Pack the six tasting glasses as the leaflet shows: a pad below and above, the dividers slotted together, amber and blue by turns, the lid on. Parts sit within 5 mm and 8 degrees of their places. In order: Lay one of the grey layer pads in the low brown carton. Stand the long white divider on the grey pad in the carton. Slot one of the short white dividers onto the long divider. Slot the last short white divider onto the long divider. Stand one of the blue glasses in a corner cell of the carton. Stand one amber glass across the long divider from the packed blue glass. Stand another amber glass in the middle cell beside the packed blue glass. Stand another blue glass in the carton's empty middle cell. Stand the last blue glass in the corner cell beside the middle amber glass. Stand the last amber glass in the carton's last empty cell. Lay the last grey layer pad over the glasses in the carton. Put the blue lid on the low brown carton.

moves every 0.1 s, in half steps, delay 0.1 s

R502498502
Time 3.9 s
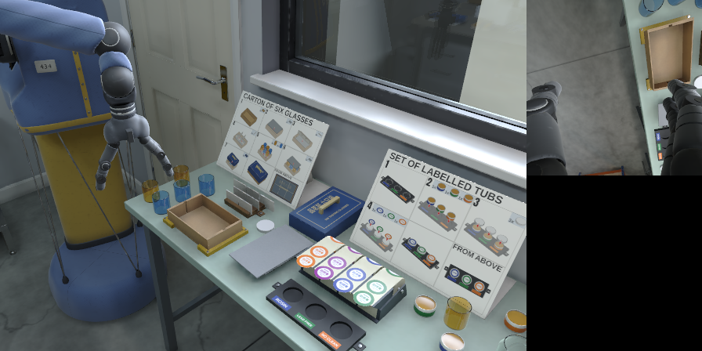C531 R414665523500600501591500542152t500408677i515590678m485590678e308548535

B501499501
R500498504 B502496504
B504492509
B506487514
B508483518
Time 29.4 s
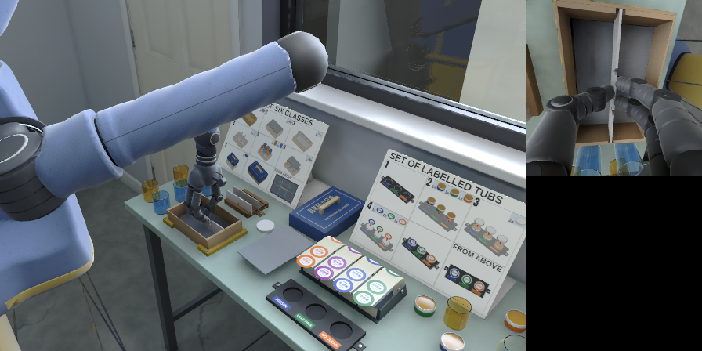C531 R452718550490599490427485433000t500490676i515509677m485509677e516575484

hold
hold
R498496500t500515493i500488495m500488495
Rt500505498i500496499m500496499
R498496502t500499500i500501500m500501500
Rt500498500i500502500m500502500
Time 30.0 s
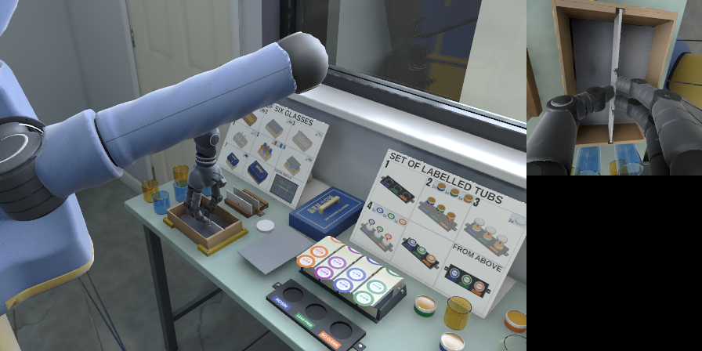C531 R452718549490599490427486433000t500489676i515510678m485510678e516575484

Rt500497499i500503499m500503499
Rt500497500i500504500m500504500
Rt500497500i500503500m500503500
Ri500503500m500503500
Rt500498500i500502500m500502500
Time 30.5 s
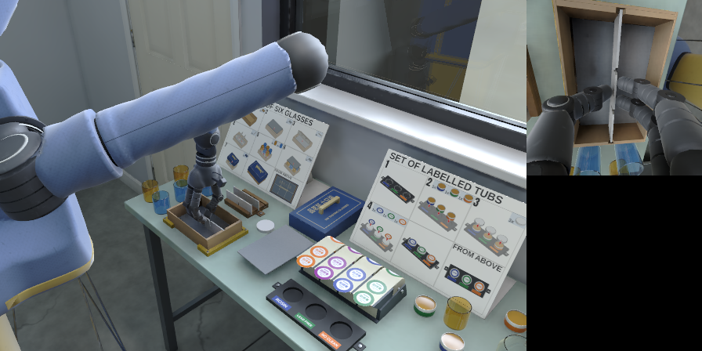C531 R452718550490599490427486433006t500485676i515514677m485513678e516575484

R498496500t500498500
R498480500
R498462502t500499501
R500450504
R503448508e493464485
R516462525e492474497
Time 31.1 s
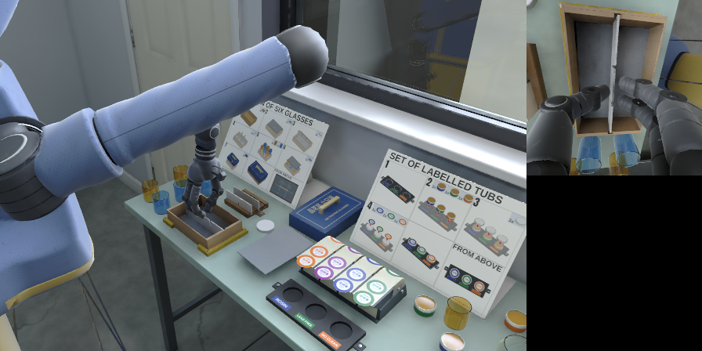C531 R452711550490599490427486433011t500482677i515516678m485516678e516571482

R530482545e493492511
R545492564e492502523
R554496577500500502500e489506533
R557496581e489506535
R557496581e484506543
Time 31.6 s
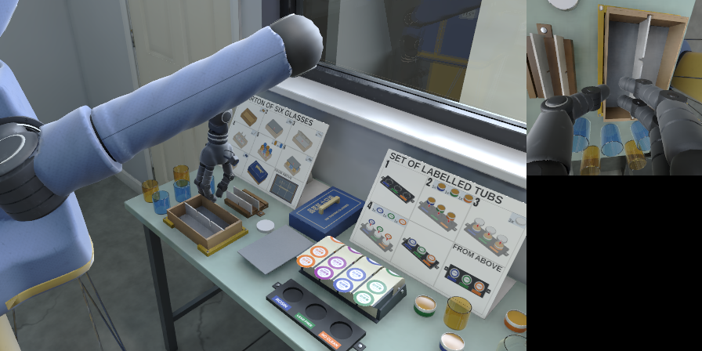C531 R462706563489599489428484433011t500482677i515516678m485516678e513567486

R558496577
R552498573500500498500
R540498555
R525498536
R513496517
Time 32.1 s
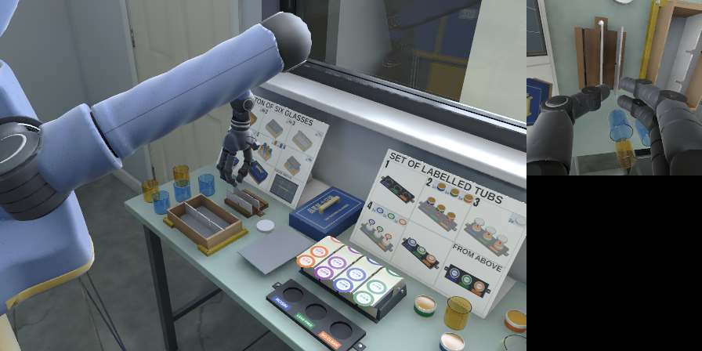C531 R477706583488599489428484433011t500482677i515516678m485516678e508569497

hold
R498498502
hold
hold
hold
